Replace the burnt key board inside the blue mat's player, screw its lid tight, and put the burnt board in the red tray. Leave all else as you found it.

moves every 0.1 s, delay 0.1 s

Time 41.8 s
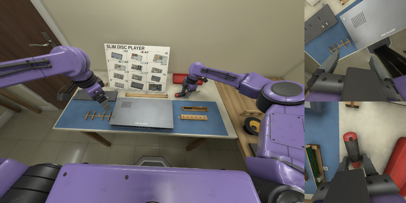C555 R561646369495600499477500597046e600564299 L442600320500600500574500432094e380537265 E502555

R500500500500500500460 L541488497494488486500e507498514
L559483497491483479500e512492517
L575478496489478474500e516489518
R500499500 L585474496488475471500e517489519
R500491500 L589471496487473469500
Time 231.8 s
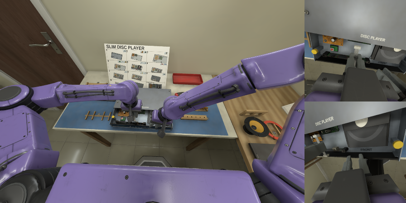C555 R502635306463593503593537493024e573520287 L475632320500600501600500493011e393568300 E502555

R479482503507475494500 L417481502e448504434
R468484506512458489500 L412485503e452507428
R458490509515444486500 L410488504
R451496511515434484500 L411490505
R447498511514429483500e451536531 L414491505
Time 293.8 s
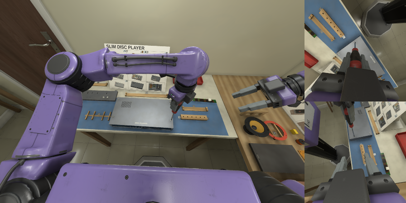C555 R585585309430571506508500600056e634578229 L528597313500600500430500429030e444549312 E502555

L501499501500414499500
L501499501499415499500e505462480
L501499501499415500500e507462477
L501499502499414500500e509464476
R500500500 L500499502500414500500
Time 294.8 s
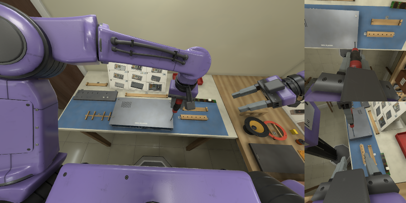C555 R585585309430571506508500600056e634578229 L528597314500600500599500490030e450521293 E502555

L498499501500414500500
L498500501500419500500e520481465
L499503501501439500500
L500506501501468500500
L500506500501509500500
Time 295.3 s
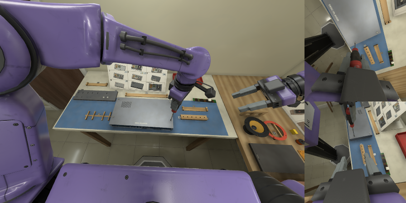C555 R585585309430571506508500600056e634578230 L528598314500600500561500579030e457513280 E502555

L500504500500544500500e487511522
L500502499500568500500e480517533
L500502500500580500500
L500502499499585500500e478527539
L500501499499586500500
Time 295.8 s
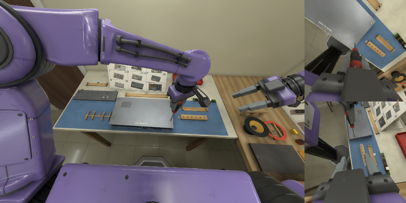C555 R585585309430571506508500600056e634578229 L528599314500600501595499530030e454516286 E502555

L500501499499587500500e482533537
L500501499499587501500
L499501499500587500500e486537534
L499501499500586500500
L499501500500586500500e489540529
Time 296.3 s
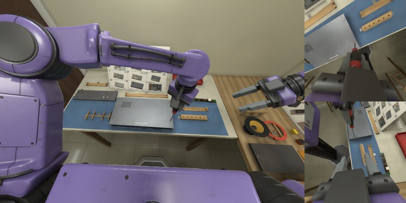C555 R585585309430571506508500600056e634578229 L529599313500600501568500427030e448526299 E502555

L499501500500586500500
L498501500500586500500e493542524
L498501500500586500500
L498501501500587500500e496545520
L498501501500587500500
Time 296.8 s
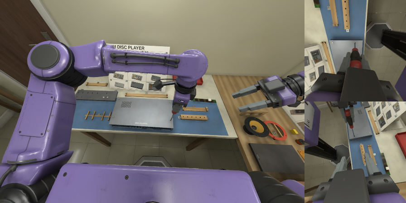C555 R585585309430571506508500600056e634578229 L528599313500600501464501407030e444540308 E502555

L499501501500586500500e500547516
L499501501499586500500
L499501502499586499500e503545511
L499501502499586499500
L499501502499586499500e507544506
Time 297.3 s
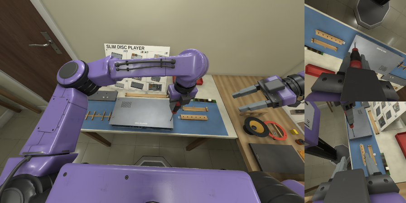C555 R585585309430571506508500600056e634578229 L527599313499600501400499493030e445556314 E502555

L499501501500582499500
L500501501500561499500
hold
hold
hold
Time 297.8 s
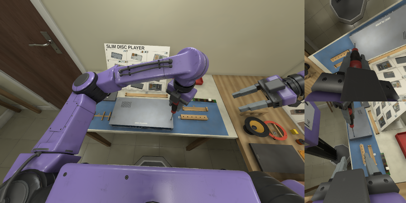C555 R585584309430571506508500600056e634578229 L527598314500600501427499569030e447568315 E502555

hold
hold
L500498500
L500495500500496500500
L500494499500475499500e497489500
L500495498500451499500e494477499
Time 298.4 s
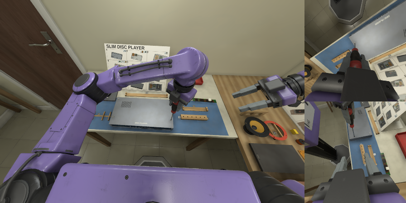C555 R585584309430571506508500600056e634578229 L527598314500600500430500572030e447569315 E502555

L500497498500430500500e492468497
L500499498499420500500
L501499499499416500500e493458492
L502499499499415499500
L502499499500414499500e497458488
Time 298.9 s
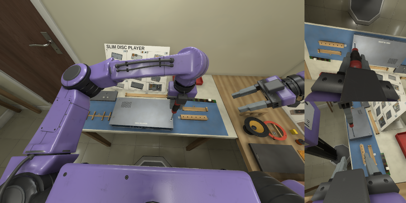C555 R585585309430571506508500600056e634578229 L527598313500600500400500499030e445558314 E502555

L502499500500414500500e499458486
L501499500500414500500e501461485
L502499501499415500500
L502499501500415500500e504462481
L502499502500414500500
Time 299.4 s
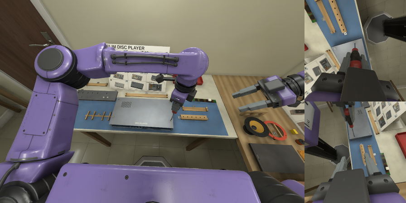C555 R585585309430571506508500600056e634578229 L528598313500600500457500409030e444542309 E502555

L501499502500414500500e507463476
L501499502500414499500
L500499503500414499500e510466473
L499499503500415499500
L499499503500415500500e514469470
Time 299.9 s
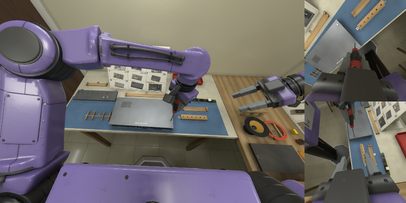C555 R585585309430571506508500600056e634578229 L529597313500600500563500423030e447527300 E502555

L499499502500415500500
L498499502500414500500e518474466
L498499502500414500500
L497499502500414500500e520478464
L497500501500419500500
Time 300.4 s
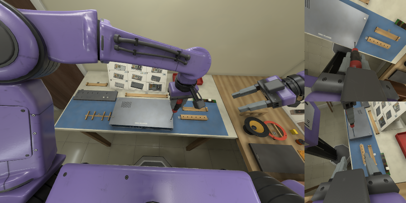C555 R585585309430571506508500600056e634578229 L528598314500600500597500523030e453516287 E502555

L498503501500440499500
L499506500501468500500
L500505500501509500500
L501504500500544500500e488511521
L501502500500568500500e480517533
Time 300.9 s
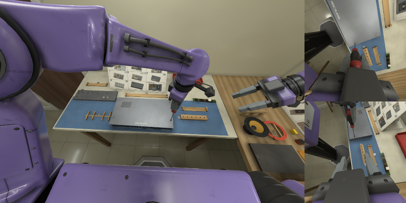C555 R585585309430571506508500600056e634578229 L528599314500600500560500580030e459512278 E502555

L501502500500580500500
L501502500499584500500e478526539
L501502499499586500500
L501501499500586500500e481532537
L500501498500587500500
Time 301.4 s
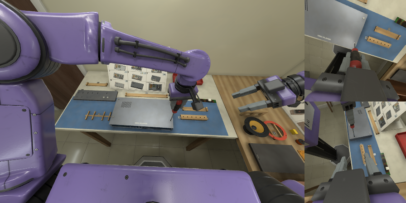C555 R585585309430571506508500600056e634578229 L529599314500600501600500497030e452519290 E502555

L499501498500587500500e484536534
L499501499500587500500
L499501499500586500500e489539530
L498501499500586500500
L498501500500586500500e492542525
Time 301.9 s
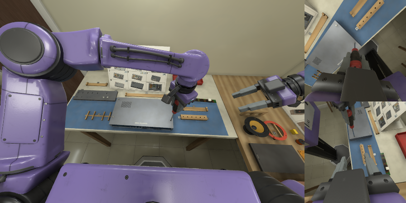C555 R585585309430571506508500600056e634578229 L529599313500600500540500408030e446531302 E502555

L498501500500586500500
L498501500500586500500e495544520
L498501500500586500500
L498501501500586499500e498544516
L498501501500586499500e500545514
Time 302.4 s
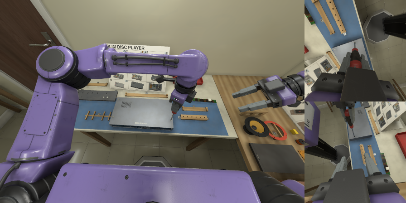C555 R585585309430571506508500600056e634578229 L528599313500600500435500424030e444545310 E502555

L498501502500586499500
L498501502500586499500e504544509
L499501503500586499500
L499501502500582500500e507544505
L500501502500561500500
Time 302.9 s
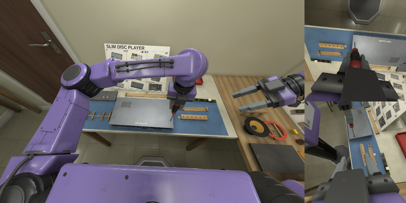C555 R585585309430571506508500600056e634578229 L527599313500600500401500515030e445561314 E502555

L500501501500536499500
hold
hold
hold
hold
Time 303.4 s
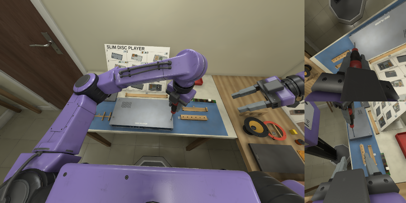C555 R585585309430571506508500600056e634578229 L527600314500600500430500572030e447570315 E502555

L500498500
L500495500500495500500
L500495499500475500500
L500495498500450500500e494473498
L501497497500430500500e492464496
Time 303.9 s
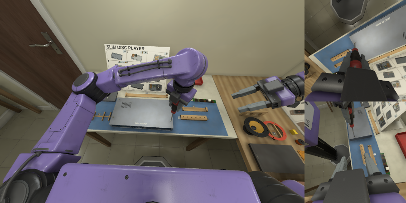C555 R585585309430571506508500600056e634578229 L527599313500600500423500564030e447568315 E502555

L501498498500420499500
L502499499500416499500e494459492
L502499499500415499500
L502499500499415499500e498460488
L502499501499415500500
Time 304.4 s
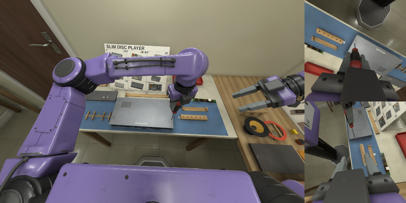C555 R585585309430571506508500600056e634578229 L528598313500600501406500466030e444554313 E502555

L502499501499414500500e502461484
L502499502500414500500
L502499502500414500500e505462480
L502499502500415500500
L501499502500415499500e507464476
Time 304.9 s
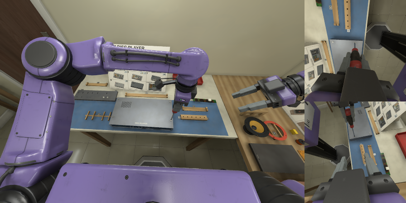C555 R585585309430571506508500600056e634578229 L529598313500600500490500401030e445538307 E502555

L500499503500414499500
L499499503500414499500e510467473
L499499503500414500500
L499499503500414500500e514471469
L498499502500415500500
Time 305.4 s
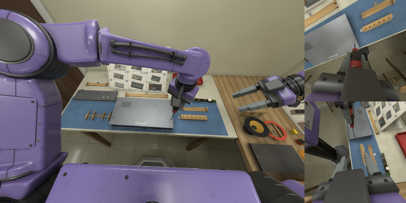C555 R585585309430571506508500600056e634578229 L529598314500600500585500448030e448524297 E502555

L497499502500415500500e517474466
L497499501500415500500
L497499501500414499500e520478463
L497500501500418499500
L498503501500439499500
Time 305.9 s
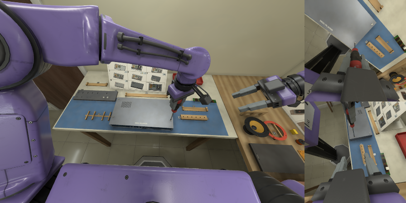C555 R585585309430571506508500600056e634578229 L528598314500600500584500554030e455514283 E502555

L499506500500468500500
L500506500500509500500e499503507
L501504500500544500500e488510522
L501502500501569500500e481516533
L501502500500580500500
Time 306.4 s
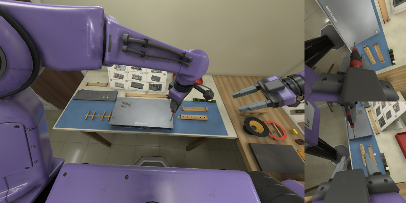C555 R585585309430571506508500600056e634578230 L528599315501600501575499566030e458512279 E502555

L502502500500585501500e479525539
L502502500500586501500
L501502499500587501500e482531538
L500502499500587501500
L499502499500587500500e484535534
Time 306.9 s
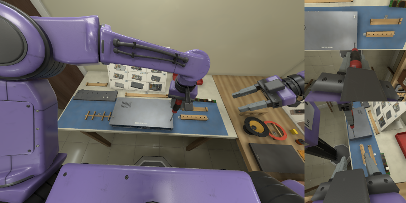C555 R585585309430571506508500600056e634578229 L529599314500600501597500475030e451520292 E502555

L499502499500587500500
L499502499500586501500e488539529
L499502499500586500500
L498502500501587500500e492541525
L498502500500587500500
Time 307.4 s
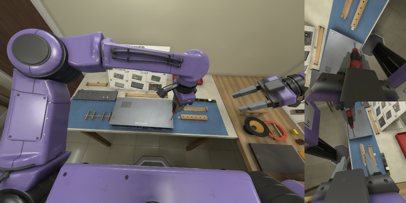C555 R585585309430571506508500600056e634578229 L529599313500600500509500400030e446533304 E502555

L497502500500587499500e494544522
L498502501500587499500
L497502501500587499500e497544517
L498502501500587499500e499543514
L498502502500586499500e500545512
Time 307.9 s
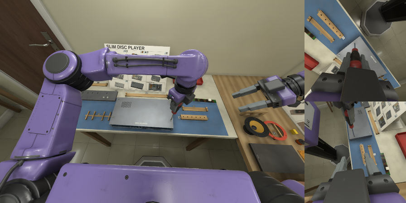C555 R585585309430571506508500600056e634578229 L528599313499600500414500450030e444547311 E502555

L498502502500586499500e503545510
L498502503500587499500e504545508
L498502503500583499500e506543506
L499502502500562499500
L499501502500537499500
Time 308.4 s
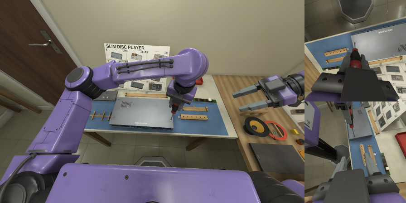C555 R585584309430571506508500600056e634578230 L527599313499600501416499555030e446562315 E502555

hold
hold
hold
hold
L500498500
